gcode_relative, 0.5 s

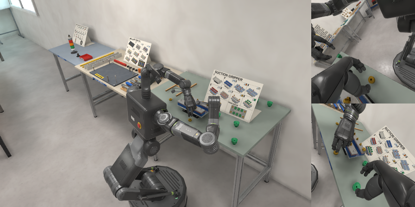R 379 -262 1002, 0 0 -100, 70 71 0, 47, tips 15 16 125, 24 77 126, 6 77 126, -10 40 66, -21 39 59. L 346 -49 927, 4 -1 -100, 36 93 1, 45, tips 15 -17 124, 23 -77 125, 6 -77 125, -10 -40 66, -21 -39 60. Base. Camera -577 -1288 2066, 39 74 -55, 85 -52 -11

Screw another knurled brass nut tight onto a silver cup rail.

T1 G91 G1 X0.0 Y0.7 Z0.2 A0.0 B0.0 C0.0 S46.7
T2 G91 G1 X1.9 Y-6.5 Z-27.6 A0.6 B1.7 C0.9 S45.9
